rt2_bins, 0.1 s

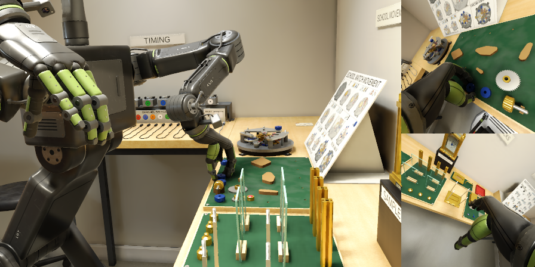R 350 -458 254, 0 0 -100, 100 0 0, 96, tips 15 -12 123, 21 106 124, 4 106 125, -13 107 122, -28 104 102. L 374 86 16, 0 -1 -100, -49 -87 0, 29, tips 15 -25 124, 23 -69 125, 6 -69 125, -10 -40 66, -21 -40 59. Base. Camera 683 -835 344, -36 91 -21, 93 35 -5

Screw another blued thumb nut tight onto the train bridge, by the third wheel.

0 128 128 128 128 128 128 0 128 128 128 128 128 128 128 128 128 128 128 128 128 128 128 128 128 128 128 128 128 182 128 126 128 128 130 129 128 130 128 128 128 128 128 128 128 128 128 128
